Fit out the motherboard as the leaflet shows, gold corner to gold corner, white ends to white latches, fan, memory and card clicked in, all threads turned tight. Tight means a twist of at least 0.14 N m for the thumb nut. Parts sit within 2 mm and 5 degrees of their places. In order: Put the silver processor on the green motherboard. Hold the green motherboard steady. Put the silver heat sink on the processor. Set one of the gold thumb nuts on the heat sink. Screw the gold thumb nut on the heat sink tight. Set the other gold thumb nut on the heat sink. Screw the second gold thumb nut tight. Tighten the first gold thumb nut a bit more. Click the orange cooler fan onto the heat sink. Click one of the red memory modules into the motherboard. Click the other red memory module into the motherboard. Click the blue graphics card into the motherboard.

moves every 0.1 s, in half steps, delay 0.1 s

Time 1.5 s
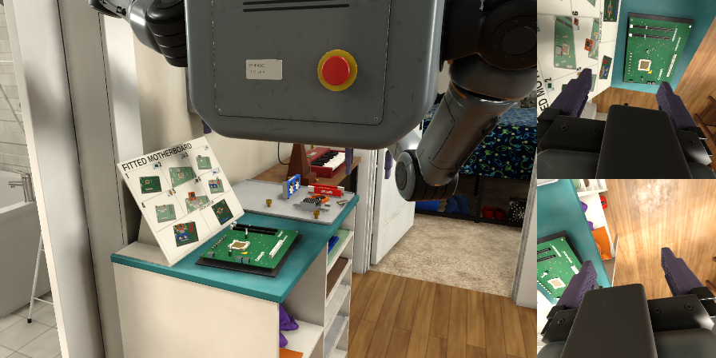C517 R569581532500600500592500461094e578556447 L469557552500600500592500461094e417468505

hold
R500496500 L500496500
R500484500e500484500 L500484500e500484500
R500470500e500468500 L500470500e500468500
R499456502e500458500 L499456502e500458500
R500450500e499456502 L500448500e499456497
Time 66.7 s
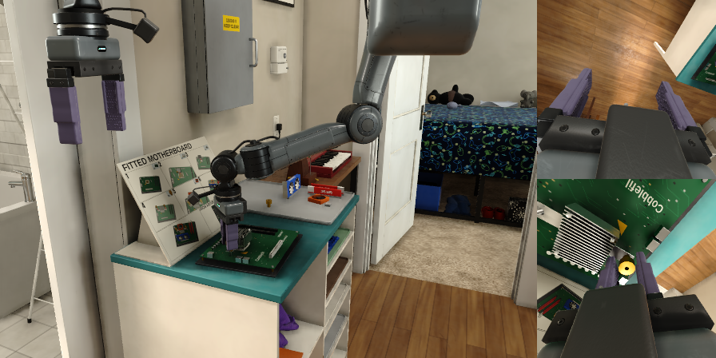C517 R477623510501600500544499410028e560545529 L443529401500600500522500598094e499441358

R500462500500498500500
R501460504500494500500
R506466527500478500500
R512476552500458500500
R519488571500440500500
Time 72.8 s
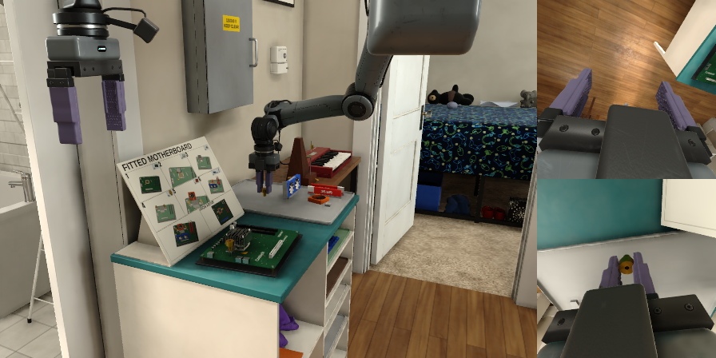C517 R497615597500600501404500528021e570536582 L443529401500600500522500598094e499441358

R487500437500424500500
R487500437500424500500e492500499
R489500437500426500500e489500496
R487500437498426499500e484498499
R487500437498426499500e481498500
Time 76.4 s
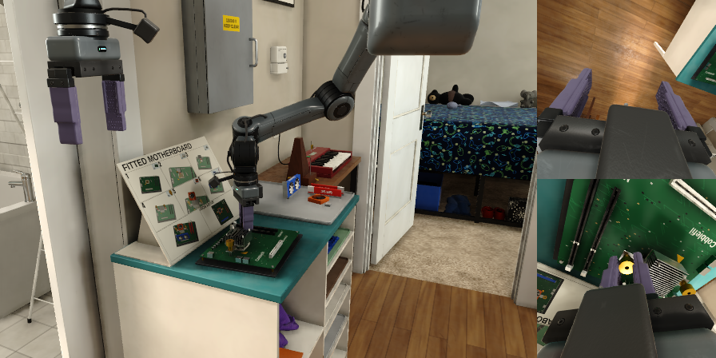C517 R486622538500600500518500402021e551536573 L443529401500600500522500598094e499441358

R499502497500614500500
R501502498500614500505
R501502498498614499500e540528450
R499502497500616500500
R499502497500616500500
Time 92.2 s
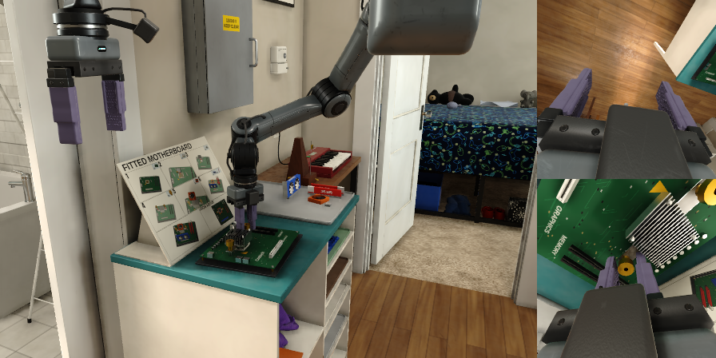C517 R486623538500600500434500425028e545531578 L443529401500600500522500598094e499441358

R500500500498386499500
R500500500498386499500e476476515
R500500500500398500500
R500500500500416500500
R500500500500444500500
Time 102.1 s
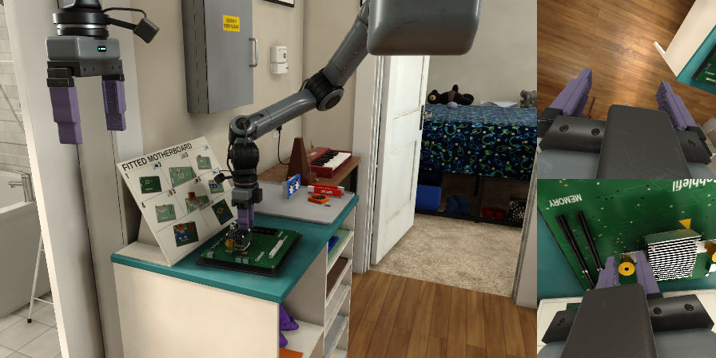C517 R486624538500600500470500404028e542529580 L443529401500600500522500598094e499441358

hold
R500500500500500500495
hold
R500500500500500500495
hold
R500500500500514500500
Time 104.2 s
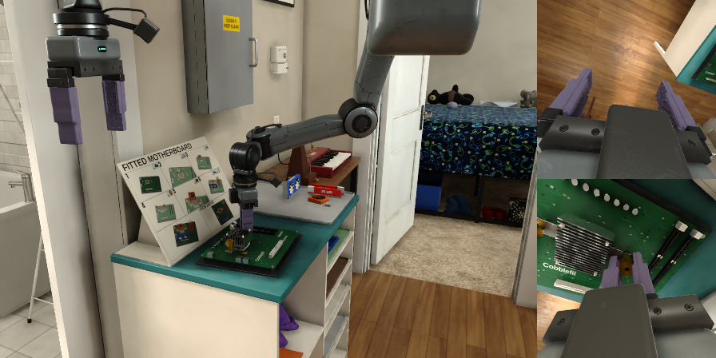C517 R486624538501600501492499600020e567546553 L444529401500600500522500598094e499441358

R498500499500612500500
R498500499500612500500
R497500501500612500500
R497500501500610500500
R497500501500610500500
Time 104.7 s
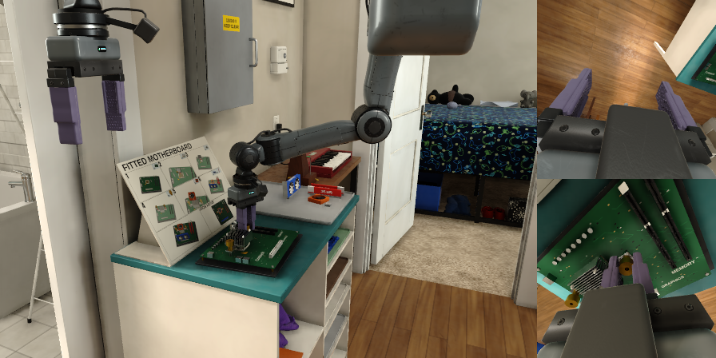C517 R486624538501600500578499563020e572548545 L443529401500600500522500598094e499441358

R497500501499612502500
R497500501500612500500
R499500502500612500500
R499500502502602501500
R499500502502584501500
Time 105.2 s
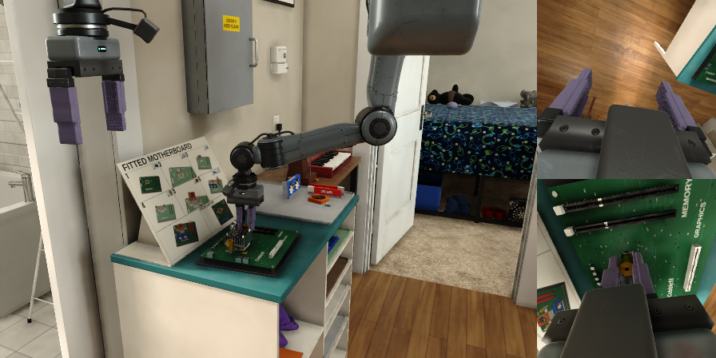C517 R486624538501600500593499462020e573548538 L443529401500600500522500598094e499441358

R499500502500556500500
R499500502500524500500
hold
hold
R499500502500526500500e500500500
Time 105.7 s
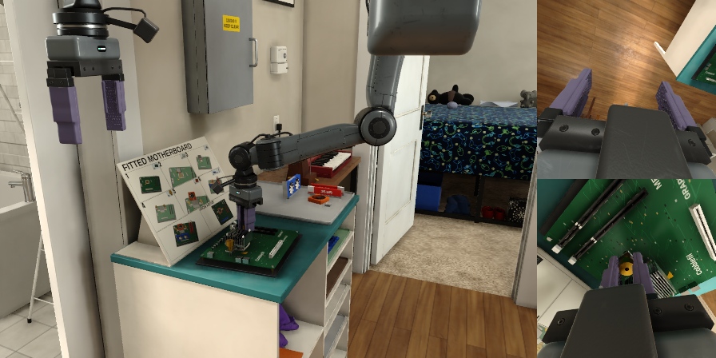C517 R486624538501600500568499427020e572547535 L443529401500600500522500598094e499441358

R499500502500550500500
R499500502502558501500
R500500500502556501500
R500500500500536500500
hold
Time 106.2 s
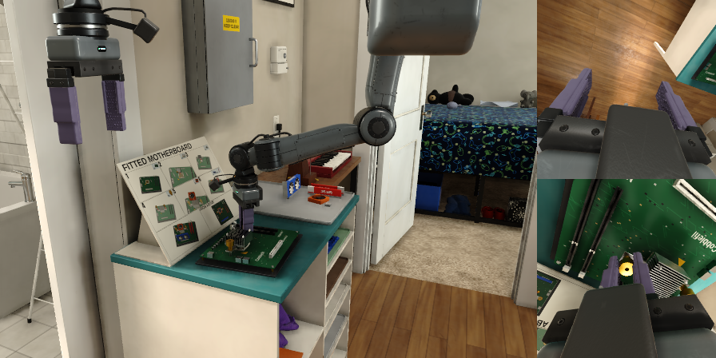C517 R486624538500600500531500405021e571547532 L443529401500600500522500598094e499441358

hold
R497500501500500500510
R497500501500500500507
hold
hold
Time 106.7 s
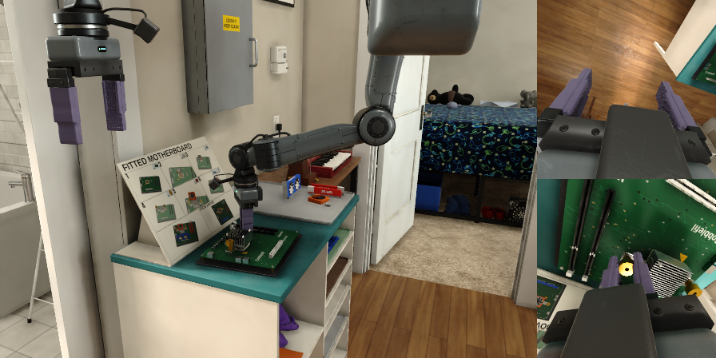C517 R485624538500600500529500404031e570547532 L443529401500600500522500598094e499441358

R501498498
R503486499
R502470501
R500462500500498500500
R499460496500490500500
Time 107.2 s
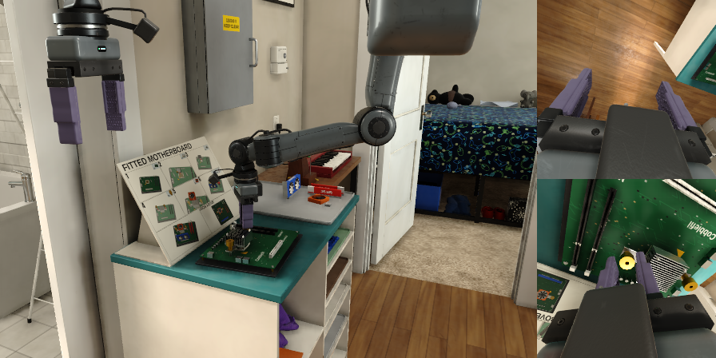C517 R486618538500600500530500405028e572547535 L443529401500600500522500598094e499441358

R496468486500466500500
R492480479500442500500
R490490473500432500500
R490496472500428500500
R490498472498428499500
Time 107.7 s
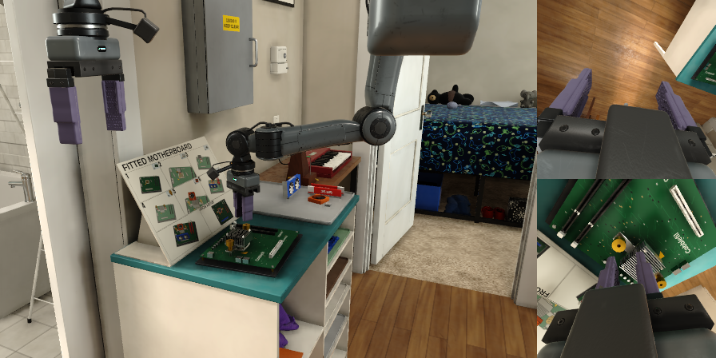C517 R484613533500600500568500427028e572548538 L443529401500600500522500598094e499441358

R492500474498428499500
R490500473500428500500
R492500472500428500500
R490500472500428500500
R490500472498428499500
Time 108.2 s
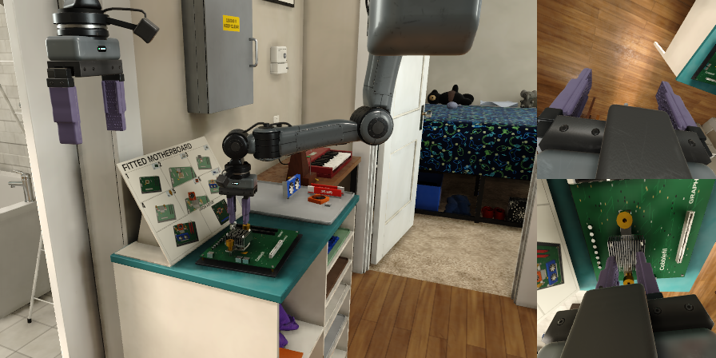C517 R481613524501600501600500496028e570547539 L443529401500600500522500598094e499441358

R490498472498428499500
R492500472500428500500
R492500472500428500500
R490500473498428499500
R490500473498430499500
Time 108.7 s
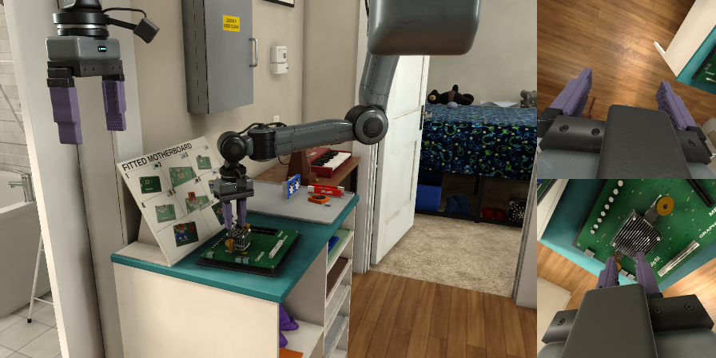C517 R479613517501600500579499561028e566547538 L443529401500600500522500598094e499441358

R490504472500430500500
R490508472499430502500
R493516477498438499500e473494506
R496528486500462500500
R497536497
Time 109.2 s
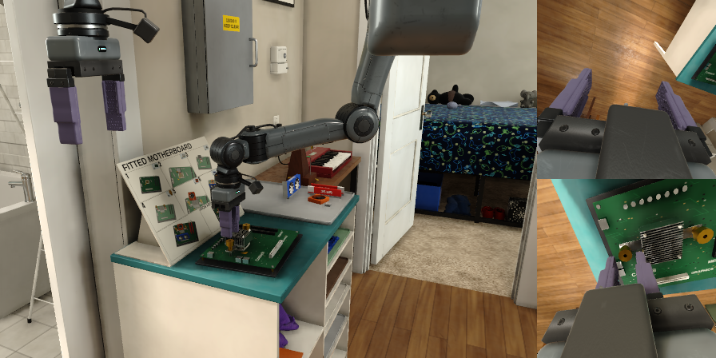C517 R477617510500600501533499594028e559545539 L443529401500600500522500598094e499441358

R500538500
R502530501
R499516502
hold
hold
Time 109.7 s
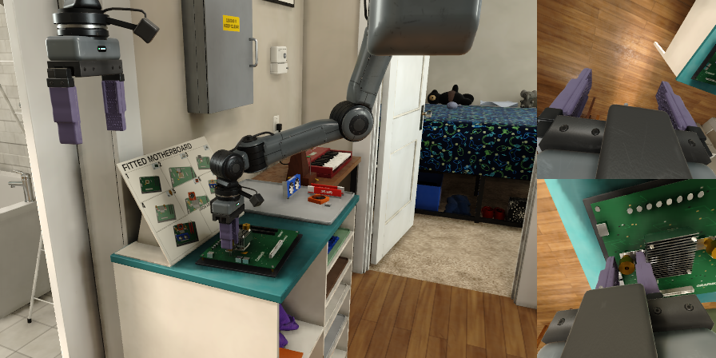C517 R477623511500600501533499595028e557545541 L443529401500600500522500598094e499441358

hold
R501500498498500499495
hold
R500500500
hold
R500500500502500501495
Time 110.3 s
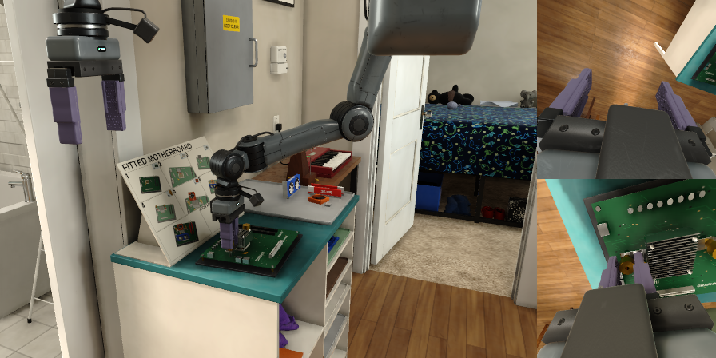C517 R477623510500600500533500595023e557545540 L443529401500600500522500598094e499441358

R500500500
R500500500500500500495
hold
R500500500500514500500
R500500500500538500500
R501500498500564500500
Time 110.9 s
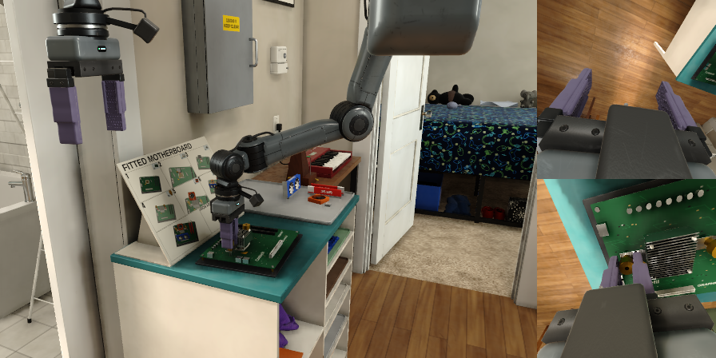C517 R477623510500600500540500592020e558545540 L443529401500600500522500598094e499441358

R501500498500588500500
R501500498500590500500
R501500498500576500500
R501500498499552502500
R500500500499524502505
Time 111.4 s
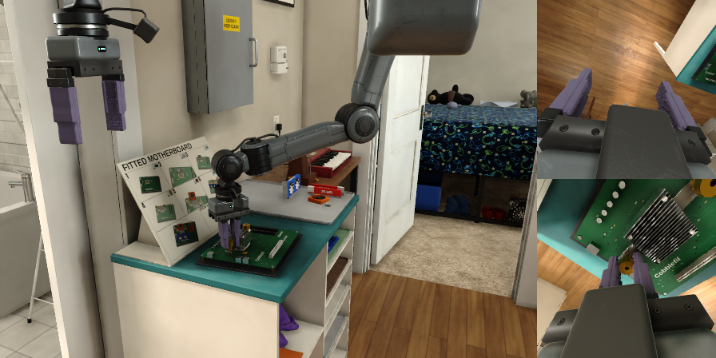C517 R477623510501600501588499548021e560546536 L443529401500600500522500598094e499441358

R500500500500508500500
hold
hold
hold
hold
R500500500500500500510
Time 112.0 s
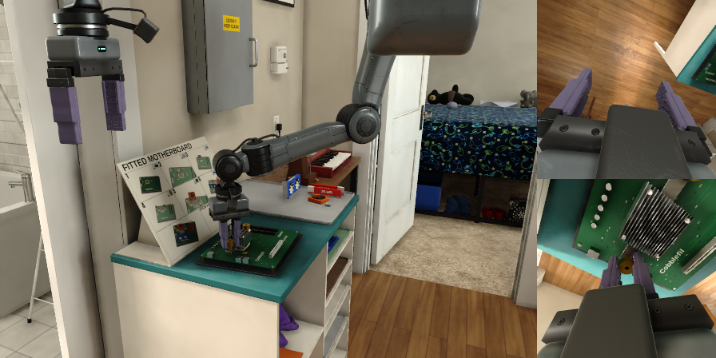C517 R477623510500600500592500538021e561546535 L443529401500600500522500598094e499441358

R500500500500500500507
hold
hold
R500494500
R500480500
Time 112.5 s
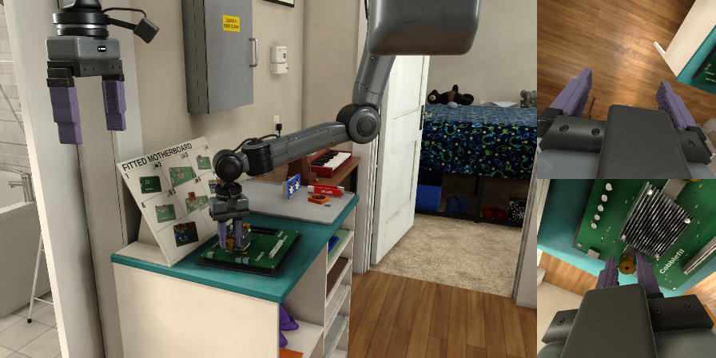C517 R477623510500600500592500538028e561546535 L443529401500600500522500598094e499441358

R500472500
R500472500
R500480500
R500490500
hold
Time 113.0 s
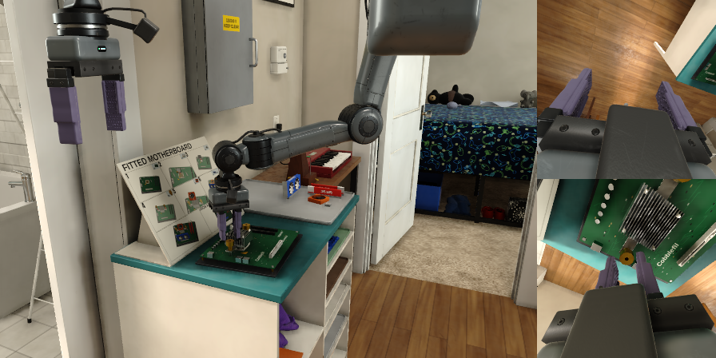C517 R477617510500600500592500538028e563546535 L443529401500600500522500598094e499441358

hold
R511496518500498500540
R524494542500496500500
R541498568500492500500
R547498583500490500500
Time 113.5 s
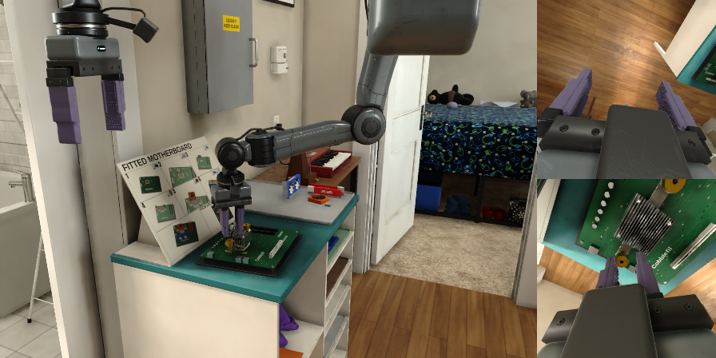C517 R479616515500600500592500540028e566547537 L443529401500600500522500598094e499441358

R552500591500490500500
R552500591500490500500
R552502591501488498500
R552500591501488498500
R552500591500490500500
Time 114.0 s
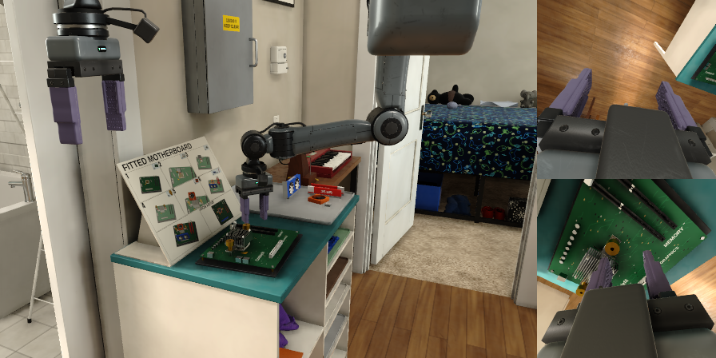C517 R495616542500600500587500550061e585548541 L443529401500600500522500598094e499441358

R554500591500490500500
R552500591500490500500
R552500593500490500500
R552502593502490501500
R552502591503490499500
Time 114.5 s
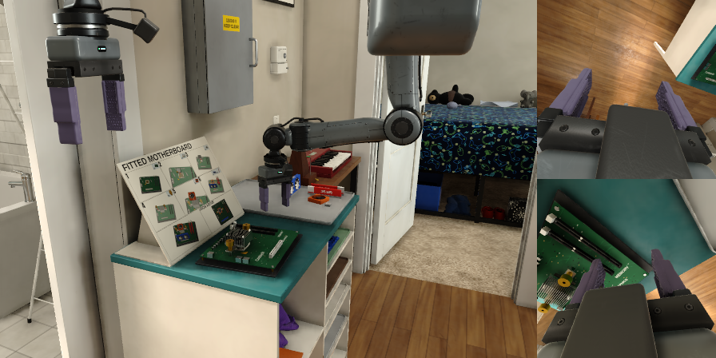C517 R509615567500600499581501558068e593547536 L443529401500600500522500598094e499441358

R554500591501488498500
R554498593500488500500
R552500591500490500500
R552500591501490498500e477504520
R552500593501490498500e475504530
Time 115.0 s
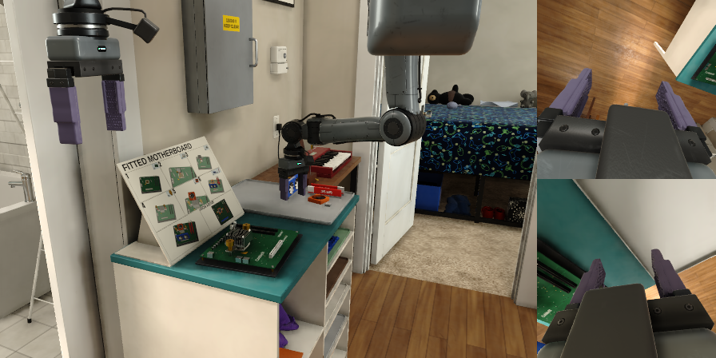C517 R522616590500600499575501566068e589547534 L443529401500600500522500598094e499441358

R553498595502490501500e476502534
R552500591500490500500
R552500591501490498500
R551504588500490500500
R549510583500490500500
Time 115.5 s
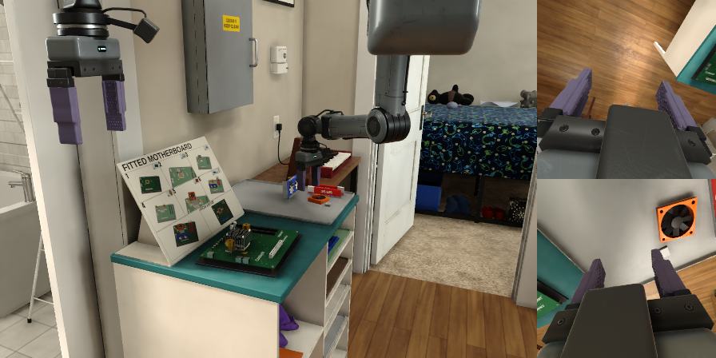C517 R538616619500600499567500574068e582548547 L443529401500600500522500598094e499441358

R540526570503492499500
R529540554502494501500
R520548530500496500500
R508546513
R503530503
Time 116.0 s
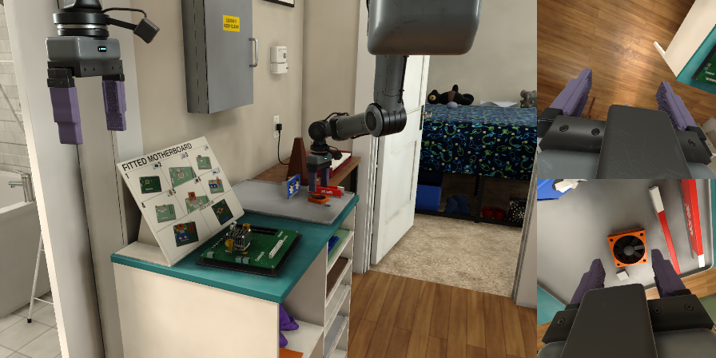C517 R546625633500600499562501578068e586545561 L443529401500600500522500598094e499441358

hold
hold
hold
R500512500
R500526500
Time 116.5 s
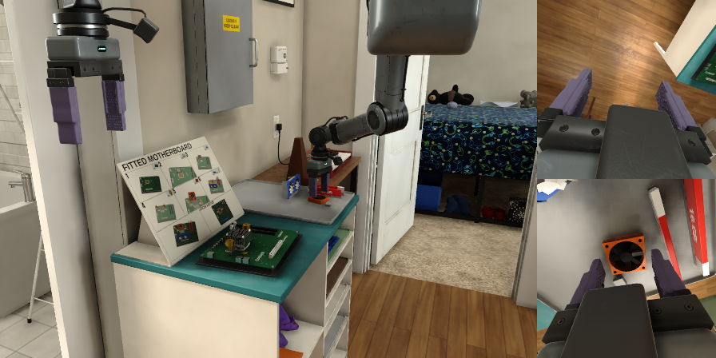C517 R547628634500600500563500578068e587545562 L443529401500600500522500598094e499441358

R501528498
R500524500
R500514500
hold
hold
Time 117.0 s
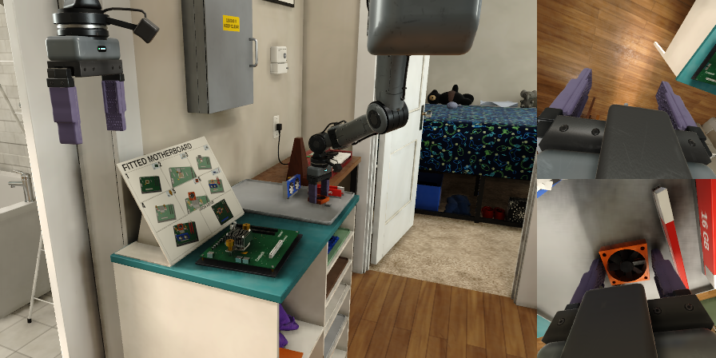C517 R547634633500600500563500578068e587544564 L443529401500600500522500598094e499441358

hold
R500500500500500500460
R500500500500500500460
R500500500500500500460
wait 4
R500500500500500500460
R500500500500500500490
R500500500500500500490
R500488500500500500490
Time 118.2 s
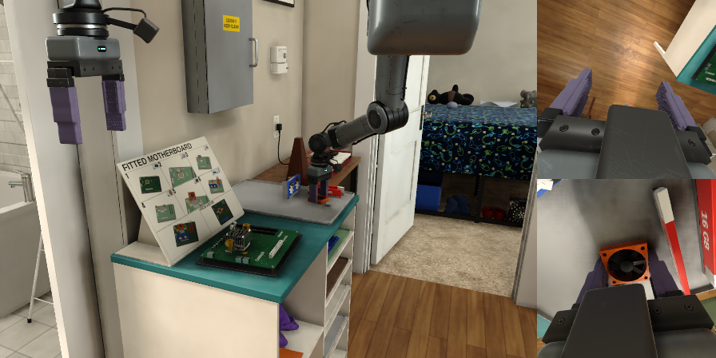C517 R547634633500600500563500578057e587544564 L443529401500600500522500598094e499441358

R499464497
R493438489500502500500
R483418475500508500500
R471424455500514500500
R459448432500522500500
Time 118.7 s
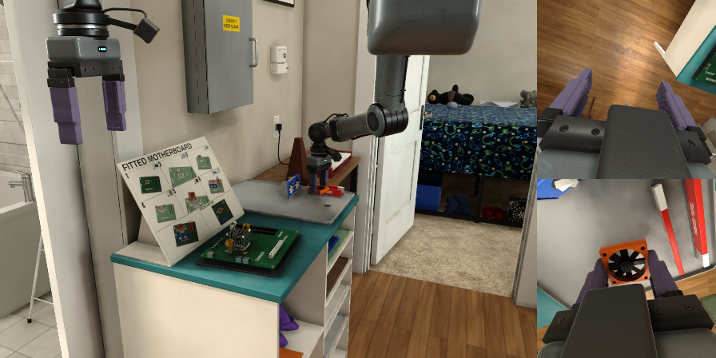C517 R544619630499600500566500575057e583547552 L443529401500600500522500598094e499441358

R450474416498528499500
R446492409498530499500
R444498408500528500500
R444500408500528500500
R444500408500530500500
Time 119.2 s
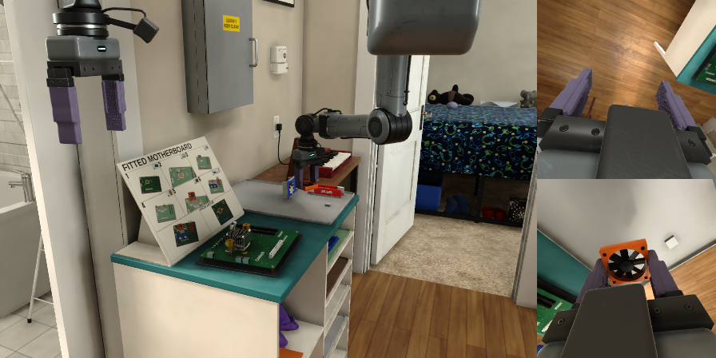C517 R530614606500600500583500556057e585548536 L443529401500600500522500598094e499441358

R444500408500530500500
R444502408499530502500
R443502410497528501500
R443500410498528499500
R443498410500530500500
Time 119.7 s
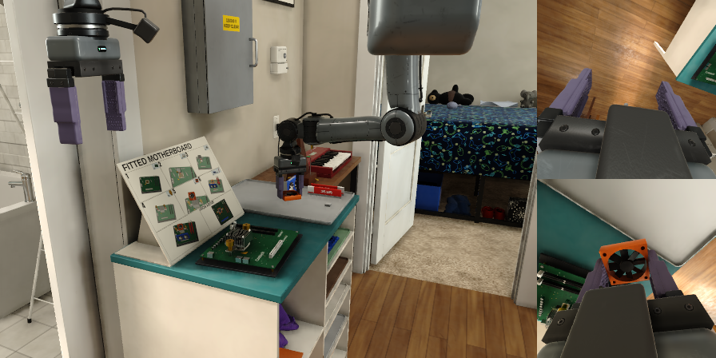C517 R516614583500600500595500533057e591547534 L443529401500600500522500598094e499441358

R444498408499530502500
R444500408499528502500
R443500410500528500500
R445500410500530500500
R444500408499530502500
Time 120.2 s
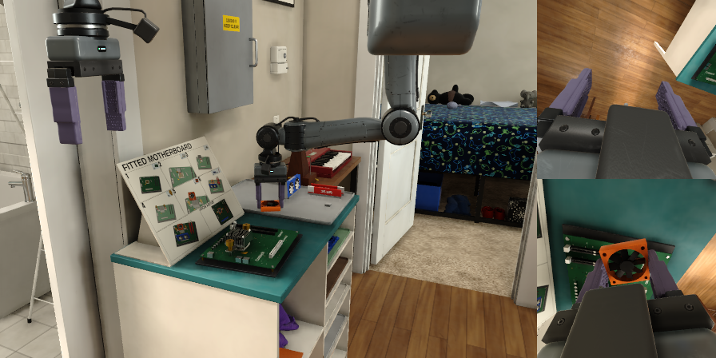C517 R499614555501600501600499502057e587548540 L443529401500600500522500598094e499441358

R444500408500528500500
R445500410498528499500
R446500415497528501500
R455504426499522502500
R467510445500516500500
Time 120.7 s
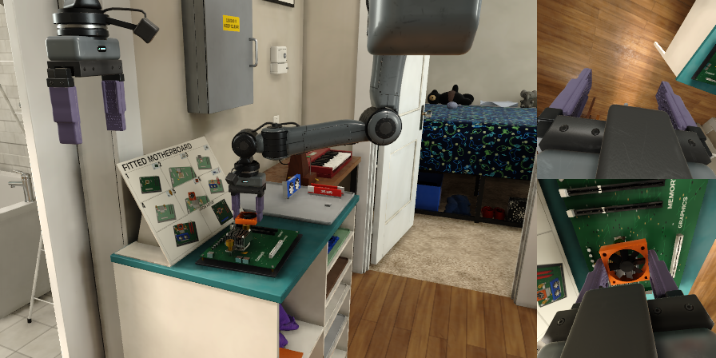C517 R485614530500600500597500475057e572548538 L443529401500600500522500598094e499441358

R481510468500510500500
R494504487
hold
hold
hold
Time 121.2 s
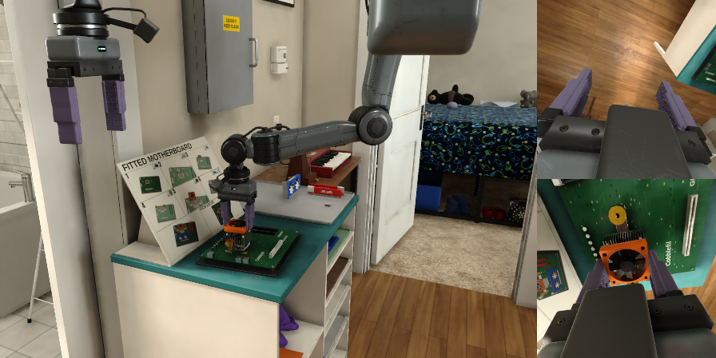C517 R481616524500600500595500469057e569547537 L443529401500600500522500598094e499441358

hold
R500508500
R498514499
R498514499
R500510500
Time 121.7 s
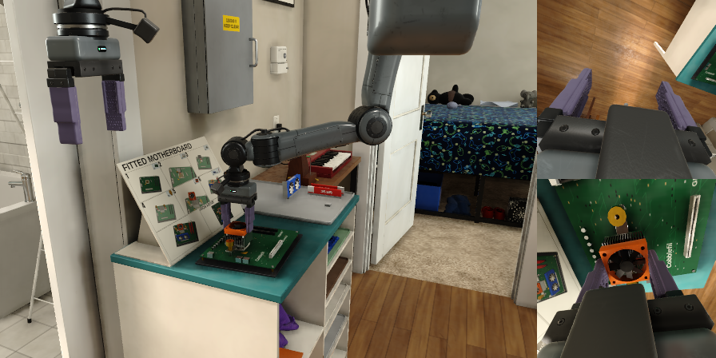C517 R481618524500600500595500469057e569547536 L443529401500600500522500598094e499441358

hold
hold
hold
hold
R500506500e501500504
R500514500e499500504
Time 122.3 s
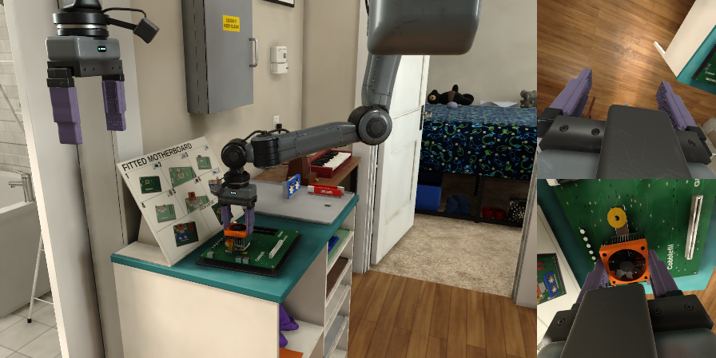C517 R481619524500600500595500469057e569547536 L443529401500600500522500598094e499441358

R500518500
R500524500500502500500
hold
hold
R500518500
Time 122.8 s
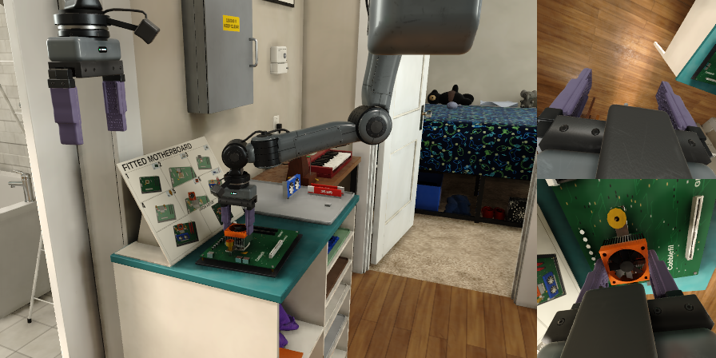C517 R481619524500600500595500469057e569547536 L444529401500600500522500598094e499441358

R499510497
R499504497
R498498499
hold
hold
hold
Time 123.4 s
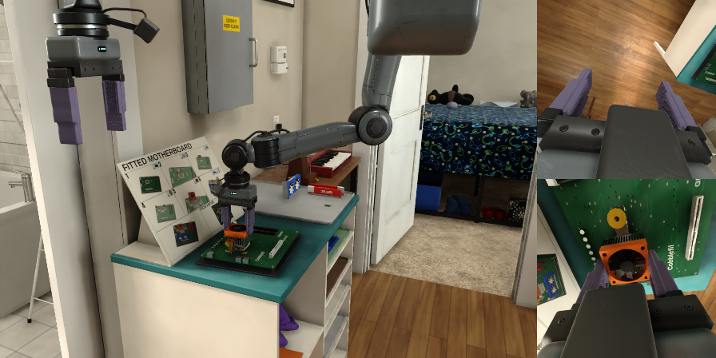C517 R481619524500600500595500469057e569547537 L444529401500600500522500598094e499441358

R499498497500500500510
R499498497500500500508
hold
hold
hold
hold
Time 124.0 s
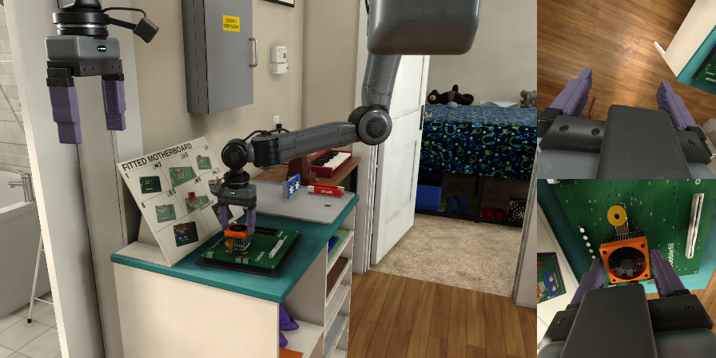C517 R481619524500600500595500469066e569547536 L443529401500600500522500598094e499441358

R501494503
R500484500
R500478500
R500476500
R500482500
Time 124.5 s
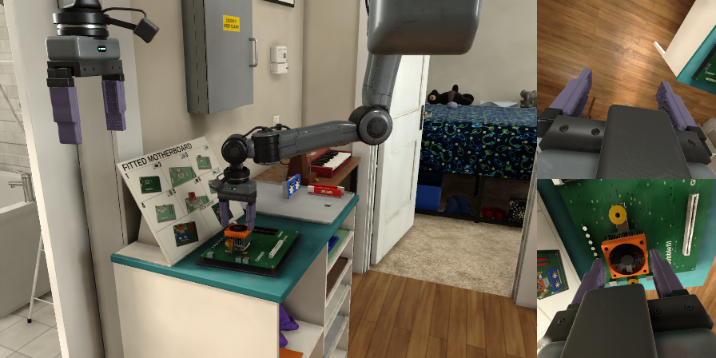C517 R481615524500600500595500469065e569547537 L443529401500600500522500598094e499441358

R500492500
hold
hold
R510500520500508500460
R522498541500516500460
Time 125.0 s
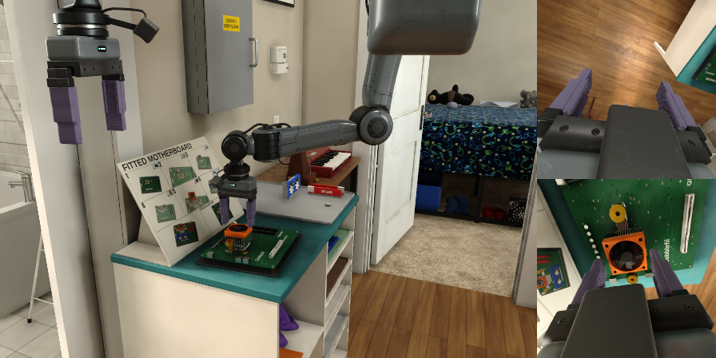C517 R482613525500600500594500466065e571547538 L443529401500600500522500598094e499441358

R538498565500522500460
R545500580500528500460
R549500588500532500471
R551500588500532500500
R551500588500532500500
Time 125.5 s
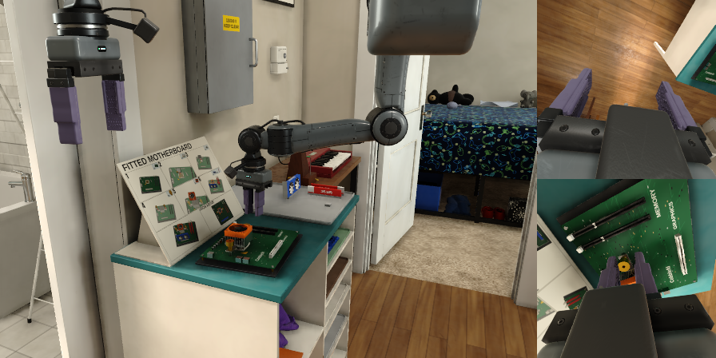C517 R494613547500600499582500443019e583548539 L443529401500600500522500598094e499441358

R550502590501532498500
R550500590501532498500
R550500590502532501500
R550502590502532501500
R550500590501532498500
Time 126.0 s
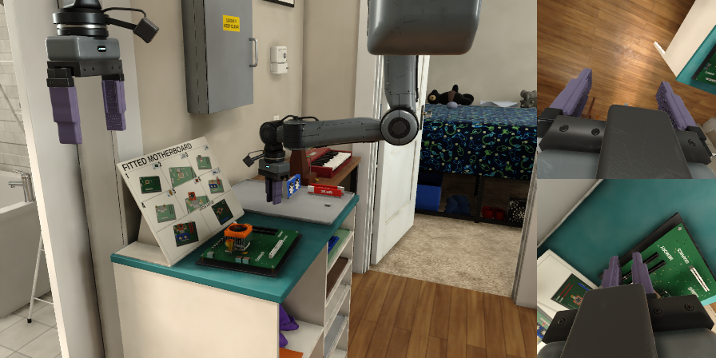C517 R508613572500600500560500420019e589547535 L444529401500600500522500598094e499441358

R550500590501532498500
R550500590502532501500
R550500590500532500500
R550500590500532500500
R550500590503532499500
